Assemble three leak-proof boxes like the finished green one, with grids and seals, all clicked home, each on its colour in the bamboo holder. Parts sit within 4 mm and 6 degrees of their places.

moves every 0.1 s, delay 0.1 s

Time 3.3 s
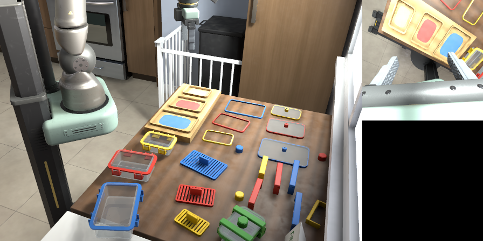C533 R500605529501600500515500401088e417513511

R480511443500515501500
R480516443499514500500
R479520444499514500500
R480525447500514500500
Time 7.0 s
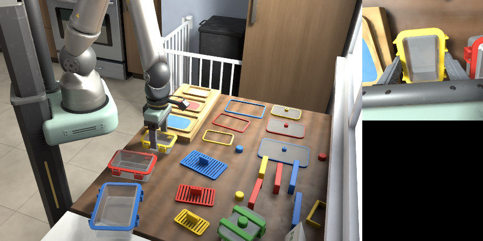C533 R479659473500600500467500406073e449520504

R510462524
R515466540
R520474551500501500500
R524484556
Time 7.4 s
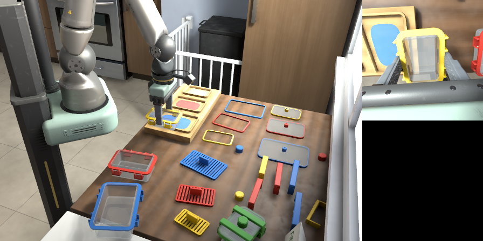C533 R484645486500600499466499406073e436516510

R524490559500501500500
R524495560
R524499560
R524503560501501500500
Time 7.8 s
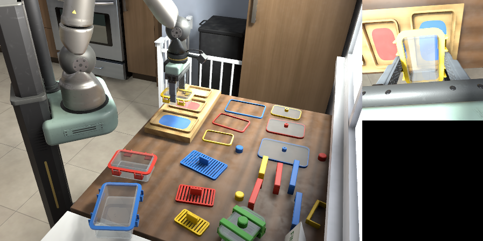C533 R495641512500600499465499406073e434515516

R524506560
R524508559500501500500
R524511558
R521513553
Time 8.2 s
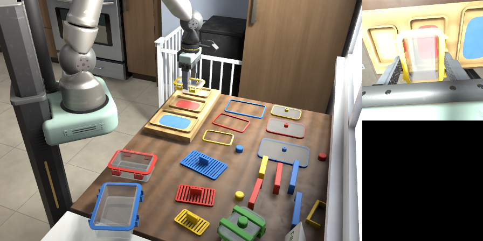C533 R507645542499600498464498407073e445521531

R518514543501501500500
R512513529
R507512516
R503507506500500499500
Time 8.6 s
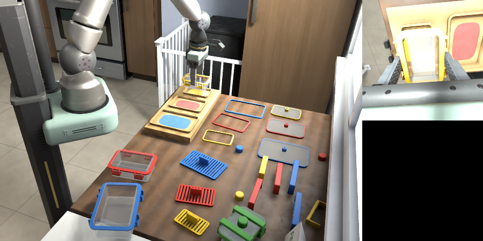C533 R512650557499600499463498407073e452527540

R501502501
hold
hold
R501506499
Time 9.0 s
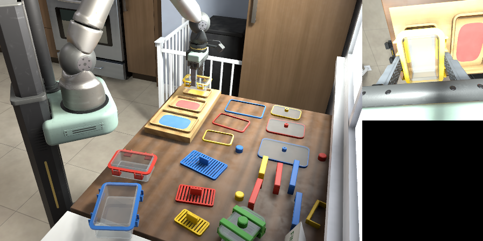C533 R513651557500600498463498407073e453527540

R502512499501500500500
R501514500
R500512500
R500507500
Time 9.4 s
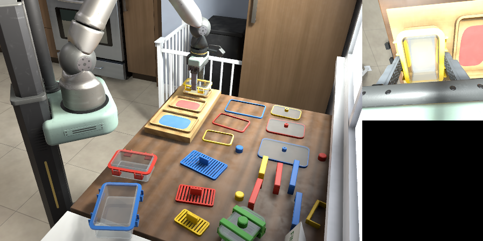C533 R513657557500600499463499407073e456529542

R500502500
hold
hold
R500500500500500500515
hold
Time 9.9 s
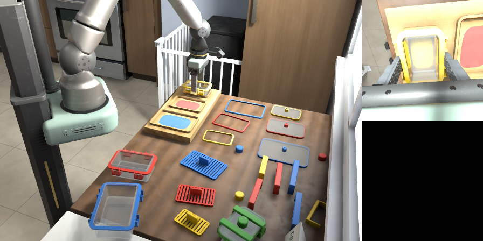C533 R513657557500600499463499407079e456529542

hold
hold
R500495500
R500485500
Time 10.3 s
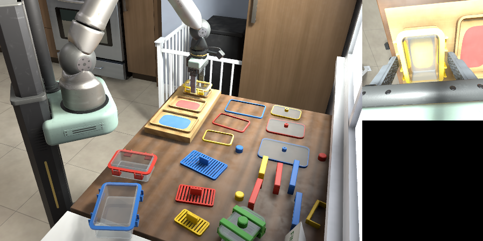C533 R513657557499600499463499407088e456529542

R496477491
R489476475500499500500
R481479459500498500522
R476486448500498500500
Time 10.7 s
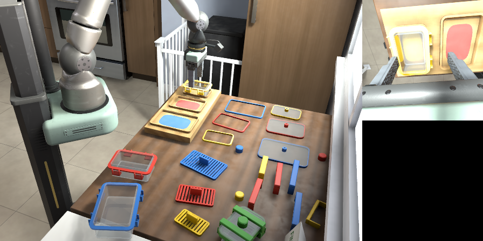C533 R508646546500600500465500407088e447522533

R474491442500498500500
R473494440500498500500
R473496441500498500500
R472497441499498501500
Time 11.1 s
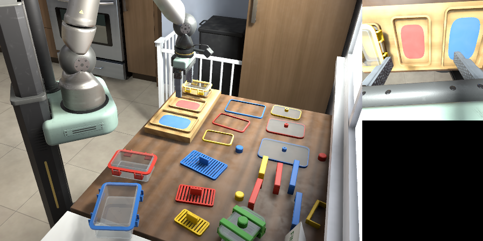C533 R496643520501600500468501405110e437516519

R473498440499498501500
R473499440500498500500
R473500440500498500500
R473501440499498501500
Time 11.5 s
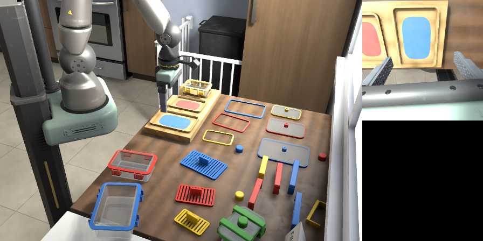C533 R486643497501600501470501405110e430514512

R473503440499498501500
R473505440499498500500
R473507440499498500500
R474509439499498500500
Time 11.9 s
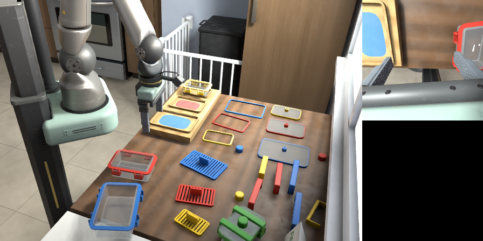C533 R472644467501600501474501403110e430515505

R476513443499498501500
R479517451499498501500
R484519464
R491518479499499500500
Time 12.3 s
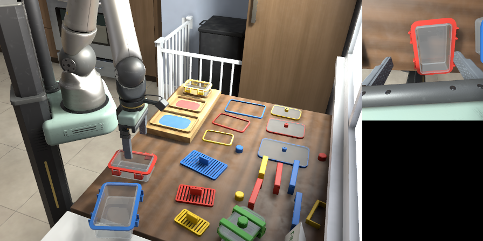C533 R463650447500600500476500403110e440518497

R497513491
hold
R500501500
hold
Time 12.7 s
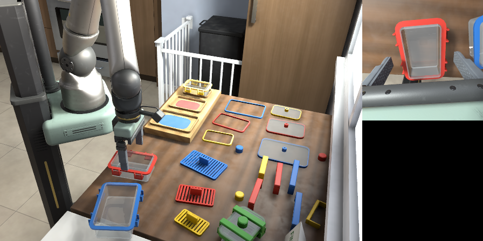C533 R462655444500600500477500403110e445521492

hold
R500508500
R499516500
R499517500
